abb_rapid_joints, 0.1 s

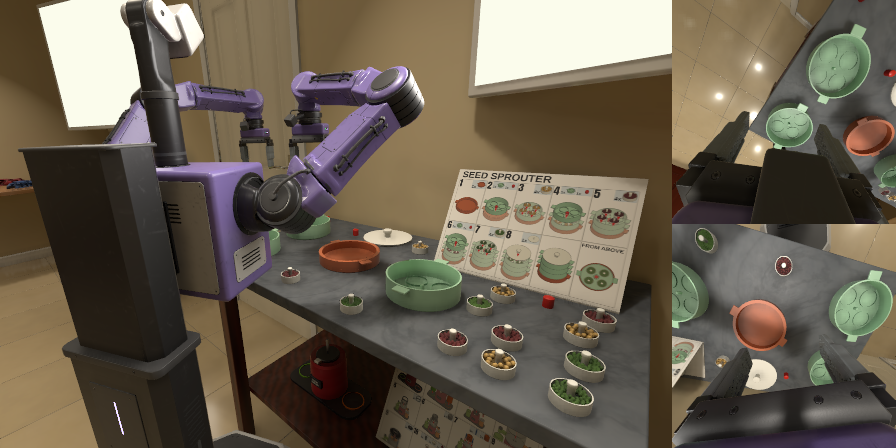R joints 151 45 62 110 -7 -117 96, 391 -166 291, 0 0 -100, 0 100 0, 94. L joints 146 0 22 61 21 -105 53, 573 128 286, 0 0 -100, 0 -100 0, 94. Torso joints 644. Base. Camera -481 -540 396, 90 32 -28, 32 -95 -4
T_ROB_R: MoveAbsJ [151.0,44.7,62.4,110.0,-6.7,-116.7,95.7], vmax, fine, tool0;
T_ROB_R: g_MoveTo 94.0;
T_ROB_L: MoveAbsJ [146.0,-0.1,22.5,61.2,20.9,-105.3,52.9], vmax, fine, tool0;
T_ROB_L: g_MoveTo 94.0;
Set_torso [643.7];
Set_base [0.0,0.0,0.0];

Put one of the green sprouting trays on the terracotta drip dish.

T_ROB_R: MoveAbsJ [151.1,44.6,62.4,110.0,-6.7,-116.7,95.8], vmax, fine, tool0;
T_ROB_L: MoveAbsJ [146.1,0.0,22.4,61.4,20.8,-105.1,52.8], vmax, fine, tool0;
Set_base [0.0,0.0,-7.1];
